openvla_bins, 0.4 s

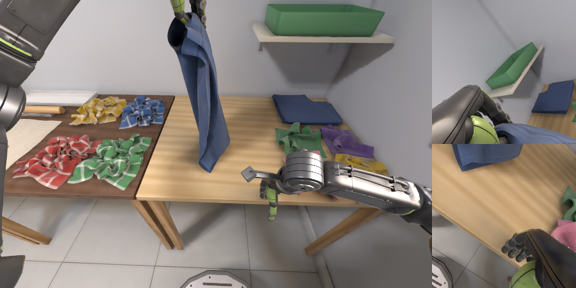R 154 183 506, -2 90 43, 4 -43 90, 70, tips 15 4 124, 21 90 125, 4 89 125, -13 89 122, -28 92 108. L -39 -293 410, 35 41 84, -66 74 -9, 3, tips 15 -30 123, 21 -48 125, 7 -48 126, -12 -47 122, -28 -89 109. Base. Head 2 45. Camera 1307, 0 -71 -71

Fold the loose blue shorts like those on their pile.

128 128 128 128 128 128 185 128 128 128 128 128 128 128 128 128 128 128 128 128 128 128 121 125 131 129 104 103 0 128 128 128 128 128 128 128 128 128 128 128 128 128 128 128 128 128 128 128 128
